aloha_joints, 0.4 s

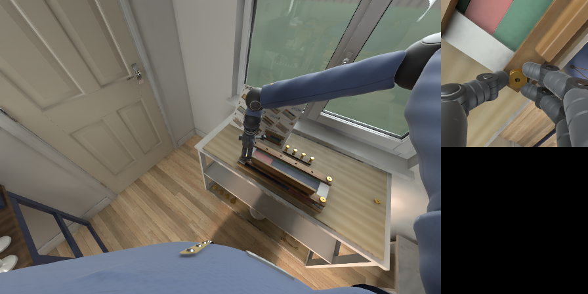R joints 99 19 -118 108 -64 1 -11, 675 -3 831, 0 1 -100, -99 -15 0, 16, tips 0 -19 177, 15 19 179, -15 19 179. Torso joints 704. Base. Camera 132 15 1515, 63 15 -76, 23 -97 0
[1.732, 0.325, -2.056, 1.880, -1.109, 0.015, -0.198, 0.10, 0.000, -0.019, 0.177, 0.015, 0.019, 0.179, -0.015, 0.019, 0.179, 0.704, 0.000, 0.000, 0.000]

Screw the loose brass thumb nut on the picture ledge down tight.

[1.679, 0.356, -1.976, 1.874, -1.185, -0.010, 0.582, 0.00, 0.000, -0.007, 0.172, 0.015, 0.010, 0.175, -0.015, 0.010, 0.175, 0.702, 0.000, 0.000, 0.000]
